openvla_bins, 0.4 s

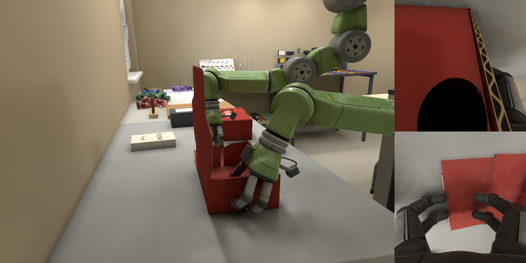R 61 70 981, 7 100 4, 8 3 -100, 44, tips 18 -30 130, 18 30 131, -18 30 130, -18 -30 131. L 90 166 607, -44 88 19, 13 26 -96, 4, tips 19 12 130, 18 -8 130, -18 -8 130, -18 12 130. Base. Camera 346, -4 -96 -28

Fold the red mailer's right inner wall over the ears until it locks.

128 119 119 128 128 128 81 128 129 127 128 124 127 128 124 127 128 132 127 128 128 128 128 128 128 0 128 128 128 128 128 128 128 128 128 128 128 128 128 128 128
